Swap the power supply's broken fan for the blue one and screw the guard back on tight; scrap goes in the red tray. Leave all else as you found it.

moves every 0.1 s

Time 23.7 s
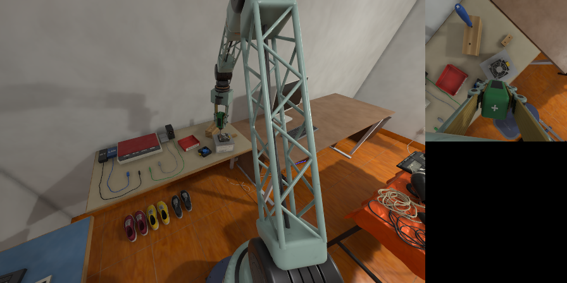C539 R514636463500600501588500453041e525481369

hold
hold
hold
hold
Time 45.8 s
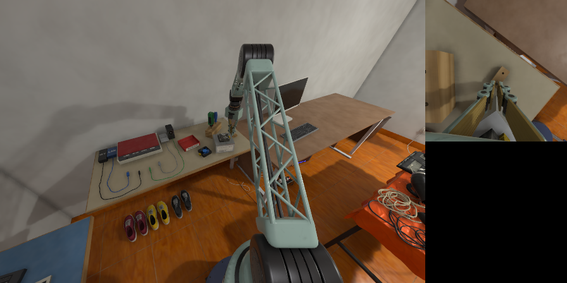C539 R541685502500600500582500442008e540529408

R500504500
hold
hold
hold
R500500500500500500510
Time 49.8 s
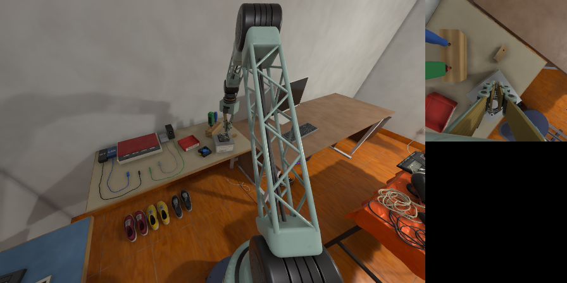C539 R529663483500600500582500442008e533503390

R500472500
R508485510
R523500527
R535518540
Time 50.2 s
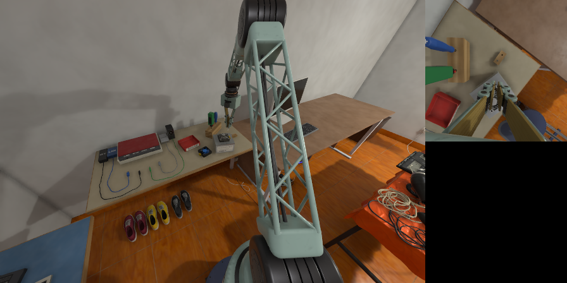C539 R533653488501600500582500443008e535502391

R538530544
R535537541
R531541536
R524538527
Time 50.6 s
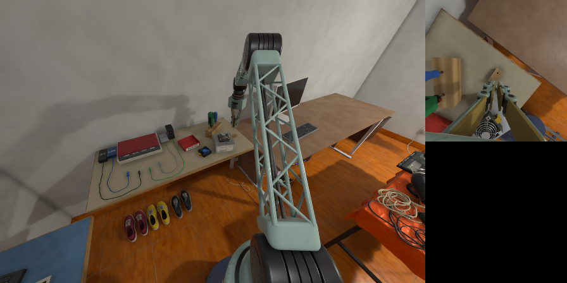C539 R548667505499600497582499442008e544524405

R514529517
R506518508
R503511503
R502505501
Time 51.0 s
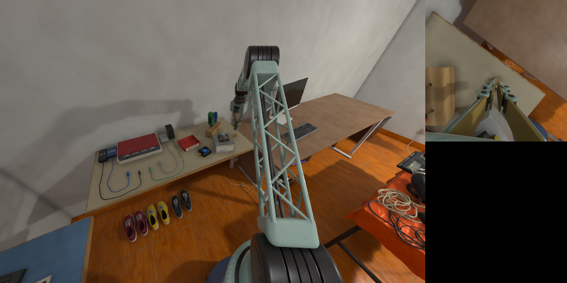C539 R552676509500600500582500443008e546531408

hold
R500501500
hold
hold
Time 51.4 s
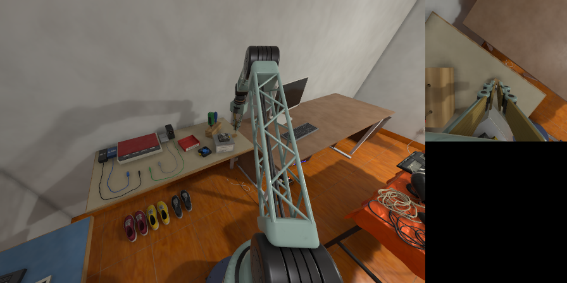C539 R552677509500600500582500442008e546531408

hold
hold
R500502500
R500504500
R500505500
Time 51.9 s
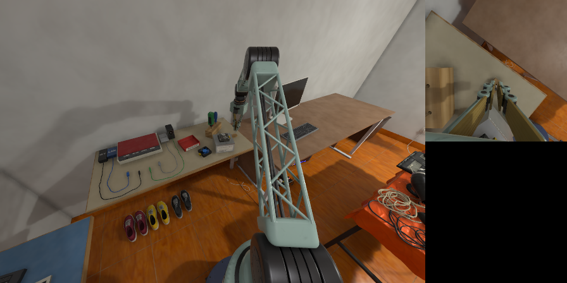C539 R552678509500600500582500443008e546532409

R500505500
R500505500
R500505500
R500505500
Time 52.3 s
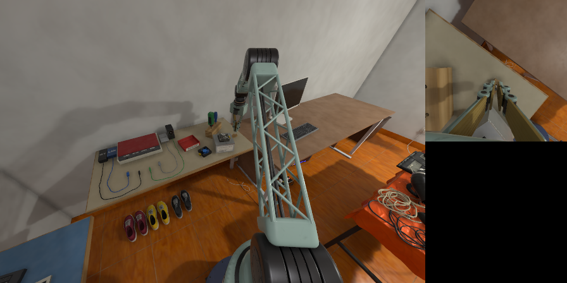C539 R552680509500600500582500443008e546533409

R500504500
R500504500
R500504500
R500504500
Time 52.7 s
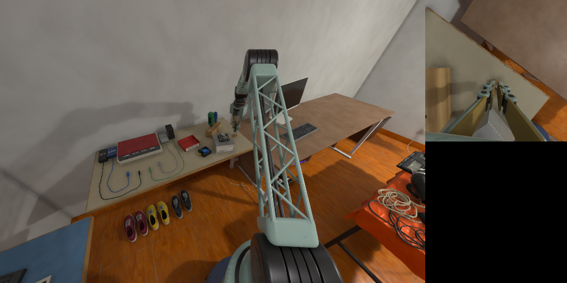C539 R552682510500600500582500442008e546534410

R500505500
R500505500
R500505500
R500504500
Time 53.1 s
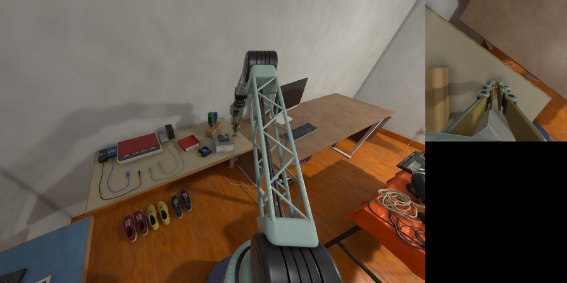C539 R552684509500600500582500443008e547535410

R500504500
R500505500
R500505500
R500503500
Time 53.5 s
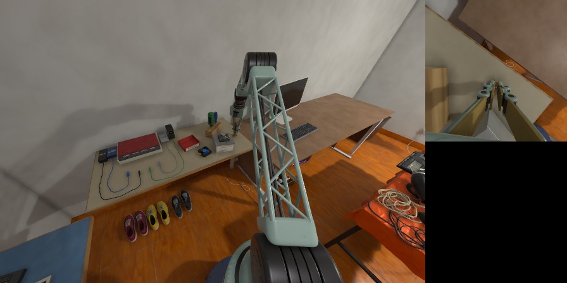C539 R552686509500600500582500443008e547536411

hold
hold
R500500500500500500534
hold
hold
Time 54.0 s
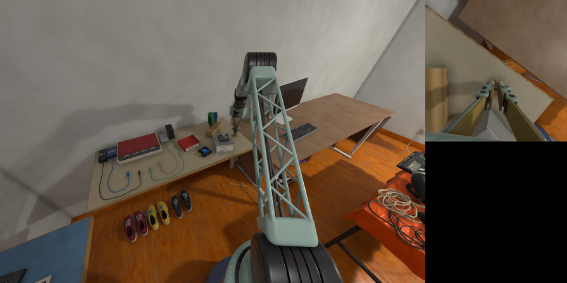C539 R552686509500600500582500443017e547536411

hold
hold
hold
R500498500
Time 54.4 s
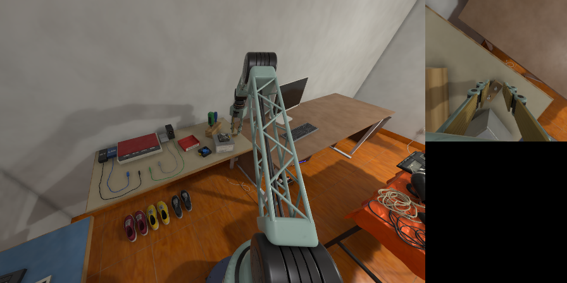C539 R552686509500600500582500443042e547536411

R500487500
R498474498500499500500
R488462486500492500500
R477458472500483500500
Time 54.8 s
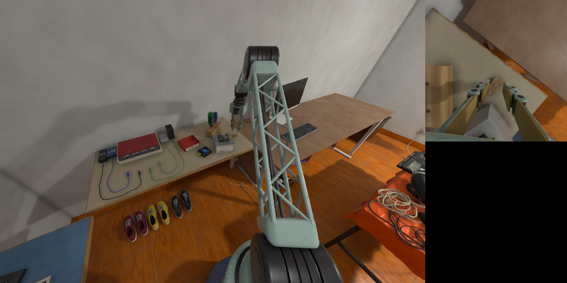C539 R550677507500600501584501446042e545529407

R469459462499478500500
R466464459499476499500
R465470456498474499500
R463473454498473500500
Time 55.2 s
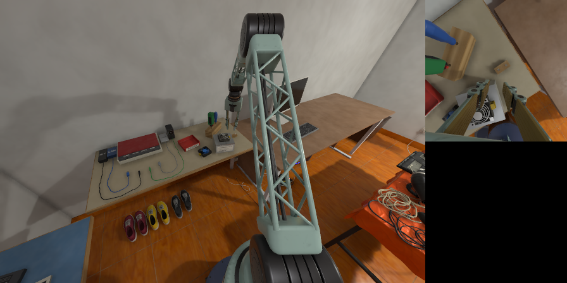C539 R536661490501600502598500478042e537506394

R465480456497473500500
R467488459497476500500
R476498471497483501500
R487505483497490501500
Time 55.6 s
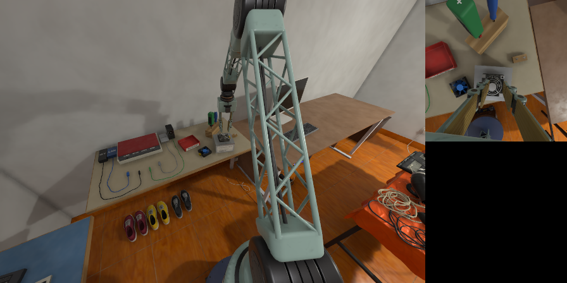C539 R523655474501600502599499512042e529494383

R495508492497495501500
R496506496498497501500
hold
hold
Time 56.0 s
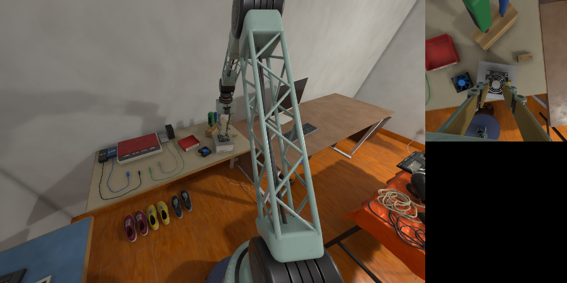C539 R521657472500600500598500517042e528494383

hold
hold
hold
hold
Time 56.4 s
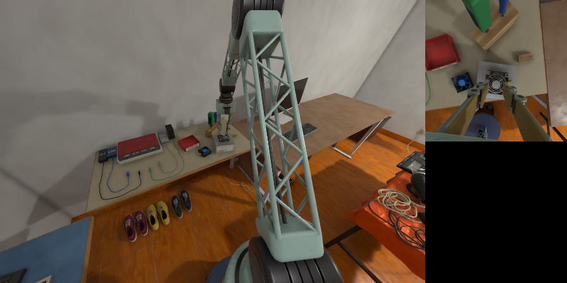C539 R521657472500600500598500517042e529495384

R500507500
R500513500
R500514500
R500509500
